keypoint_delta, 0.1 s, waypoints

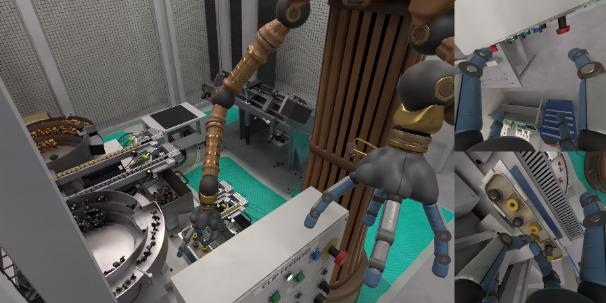R -153 1047 800, -16 97 -16, 71 0 -70, 2, tips 0 -11 178, 128 0 171, 0 10 178, -127 0 171. L 241 459 336, -23 92 -33, 40 40 83, 195, tips 0 110 179, 110 0 179, 0 -110 179, -110 0 179. Base. Camera 1220, -3 58 81, 100 5 0

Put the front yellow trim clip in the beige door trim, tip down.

R501506502503501496496501502t500502499i500500500m500496498r500500500 L500500500499500500499499500i500500500 B500500500
